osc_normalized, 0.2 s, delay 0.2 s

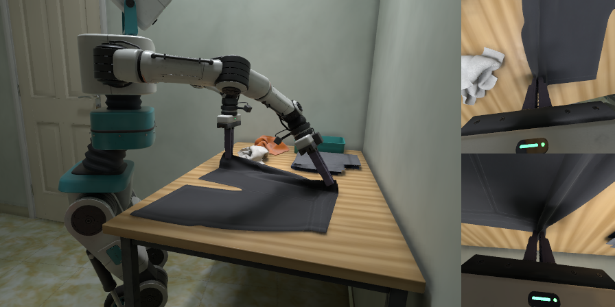R 694 -232 820, 44 -31 -84, 59 81 0, 7. L 424 94 837, 1 -1 -100, -59 -81 0, 4. Base. Camera 191 -1105 1120, 19 96 -22, 98 -19 2

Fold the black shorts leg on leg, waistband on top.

[-0.032, -0.040, 0.064, 0.000, 0.000, 0.000, 0.97, -0.052, -0.076, 0.117, 0.000, 0.000, 0.000, 1.00, 0.000, 0.000, 0.000]
